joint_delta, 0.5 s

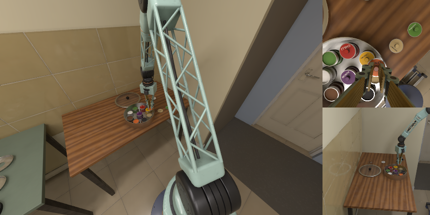R joints 19 40 110 -2 30 38, 717 -248 112, 0 -2 -100, -83 -55 1, 14. Torso joints 151. Base. Camera 46 157 769, 59 -47 -65, -62 -78 0

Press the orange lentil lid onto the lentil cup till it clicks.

R408479557517471576486 B500500500
